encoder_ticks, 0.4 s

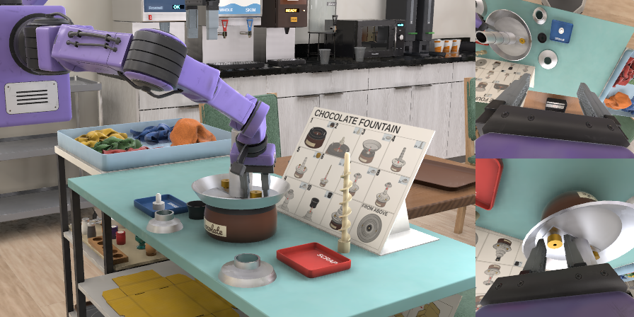R joints 91 77 65 107 -76 -50 -7, 498 -326 119, 29 30 -91, -73 69 -1, 36. L joints 144 -10 35 60 20 -102 67, 534 -11 462, 0 0 -100, 0 100 0, 94. Torso joints 823. Base. Camera -310 -1543 537, 51 83 -23, 85 -53 0
3080,2921,2782,3262,1186,1482,1966,36,3684,1929,2441,2726,2270,882,2810,94,823,0,0,2048

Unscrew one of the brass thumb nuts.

3104,2922,2738,3363,849,1456,2648,17,3685,1929,2441,2727,2269,884,2810,94,823,0,0,2048
